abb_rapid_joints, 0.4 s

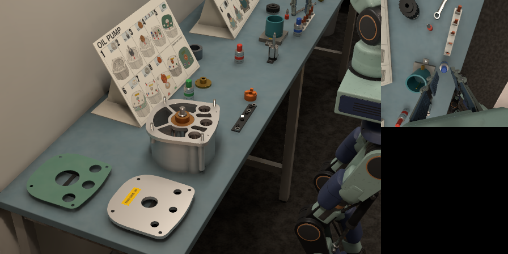R joints 38 53 -28 71 26 62 -8, 390 -496 114, 0 1 -100, -88 -48 0, 38. Torso joints 387. Base. Camera -124 1621 1101, 34 -73 -59, -91 -42 -1
MoveAbsJ [38.3,53.1,-28.2,71.3,25.5,62.1,-7.7], vmax, fine, tool0;
g_MoveTo 38.2;
Set_torso [386.7];
Set_base [0.0,0.0,0.0];

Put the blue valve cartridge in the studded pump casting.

MoveAbsJ [38.1,52.9,-28.1,72.2,25.6,61.1,-7.8], vmax, fine, tool0;
Set_base [0.0,-0.2,0.0];
